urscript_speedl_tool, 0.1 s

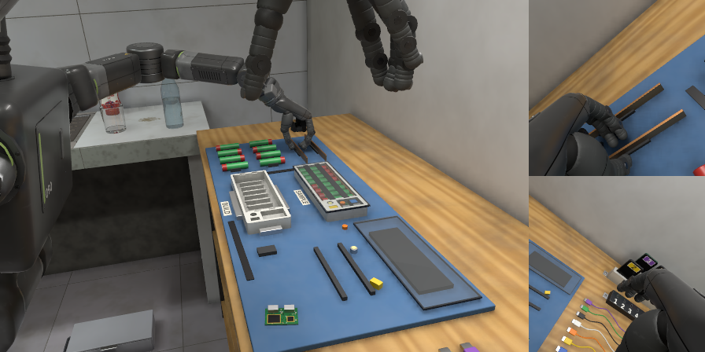R 44 68 343, 0 100 0, 98 0 21, 96, tips 15 -12 123, 21 106 124, 4 106 125, -13 107 122, -28 104 102. L 70 377 1031, 0 100 -1, -98 0 -20, 16, tips 15 -31 124, 23 -63 125, 6 -62 125, -10 -40 67, -22 -39 60. Base. Camera 407, -2 41 91, 100 5 0

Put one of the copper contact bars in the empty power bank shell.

speedl(in_tool([0.000, 0.000, 0.000, 0.00, 0.00, 0.00]), a=5) # right
rq_move(0) # right
set_thumb([0.000, 0.000, 0.000]) # right
set_index([0.000, 0.000, 0.000]) # right
set_middle([0.000, 0.000, 0.000]) # right
set_ring([0.000, 0.000, 0.000]) # right
set_little([0.000, 0.000, 0.000]) # right
speedl(in_tool([0.003, 0.000, 0.001, 0.00, 0.00, 0.00]), a=5) # left
rq_move(226) # left
set_thumb([0.001, -0.015, 0.000]) # left
set_index([0.000, 0.000, 0.000]) # left
set_middle([0.000, 0.011, 0.000]) # left
set_ring([0.000, 0.000, 0.000]) # left
set_little([0.000, 0.000, 0.000]) # left
set_base([0.000, 0.000, 0.00])
